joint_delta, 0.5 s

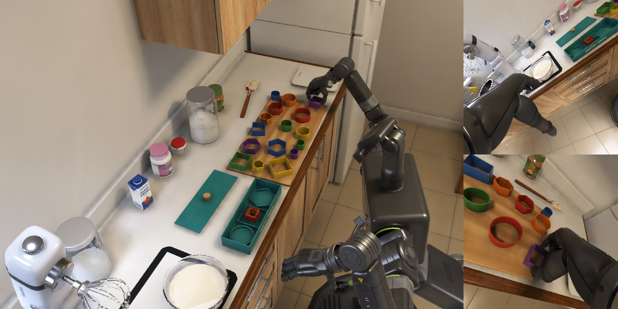R joints -27 59 86 100 67 -100 -3, 238 -675 53, 0 0 -100, 89 -45 0, 28, tips 15 17 124, 15 76 125, 6 43 69, -10 40 61, -21 40 55. L joints 141 79 -67 107 112 -112 20, 300 372 285, 0 0 -100, -94 34 0, 96, tips 15 12 123, 21 -106 124, 4 -106 125, -13 -107 122, -28 -104 102. Torso joints 201. Base. Camera 372 1023 1331, 11 -72 -69, -99 -10 -6

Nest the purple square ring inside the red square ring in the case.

R510561518558585436549485t501515498i501486498m500500496r500501496l500500497 L499501499501500501500500 B500500500
